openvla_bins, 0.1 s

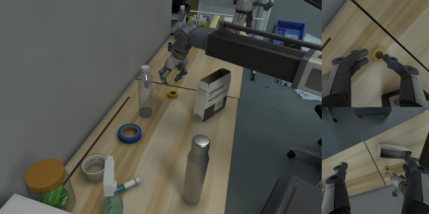R 283 -254 893, -2 80 60, -62 46 -64, 126, tips 0 -75 146, 12 74 147, -12 74 147. L 44 -116 1059, -18 56 81, 93 -17 32, 33, tips 0 26 146, 12 -24 146, -12 -24 146. Camera 628, 3 -80 -60

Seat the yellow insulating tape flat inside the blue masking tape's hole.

128 128 128 128 128 128 255 128 128 128 128 128 128 128 128 128 128 130 129 128 128 128 62 128 126 128 128 131 127 128 131 127
